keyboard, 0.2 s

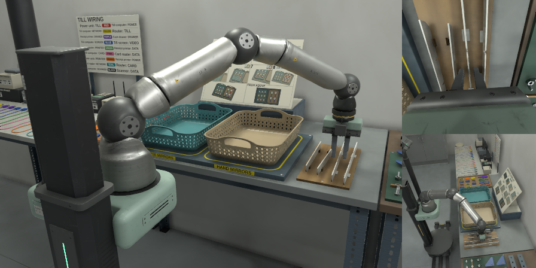R 432 458 1056, 0 100 0, 89 0 -46, 22. Base. Camera 479, -1 33 94, 100 4 0

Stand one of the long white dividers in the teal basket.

> f7
